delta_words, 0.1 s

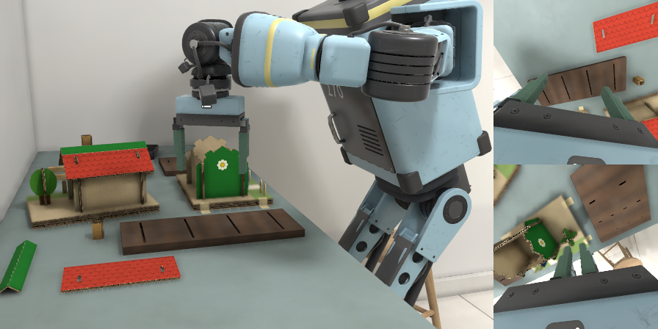R -85 205 1345, 0 100 0, 1 0 100, 16. L -60 215 860, 1 100 0, -98 1 20, 102. Base. Camera 361, 0 24 97, 100 -1 0

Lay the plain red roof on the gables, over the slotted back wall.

R left 15 up 5 away 15 tipaway 1 cw 13 L left 22 down 19 near 20 cw 13 tipleft 1 B500500500
